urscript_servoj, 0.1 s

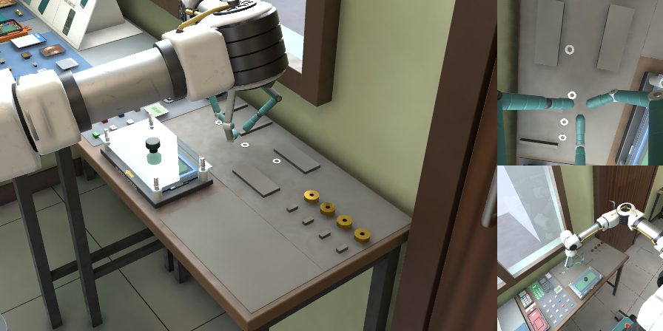R joints 107 13 -108 93 99 -74 -88, 607 55 18, 0 0 -100, -97 25 0, 22, tips 0 -17 168, 15 9 167, -15 9 167. Torso joints 264. Base. Camera 42 -926 782, 42 69 -59, 86 -51 1
servoj([1.8615, 0.2196, -1.8926, 1.6203, 1.7353, -1.2842, -1.5423])
rq_move(223)
set_thumb([0.000, -0.017, 0.168])
set_index([0.015, 0.009, 0.167])
set_middle([-0.015, 0.009, 0.167])
set_torso([0.264])
set_base([0.000, 0.000, 0.0000])

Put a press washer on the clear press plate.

servoj([1.8440, 0.2139, -1.8948, 1.5911, 1.7228, -1.2786, -1.5955])
set_thumb([0.000, -0.018, 0.167])
set_index([0.014, 0.009, 0.167])
set_base([0.000, 0.000, -0.0001])
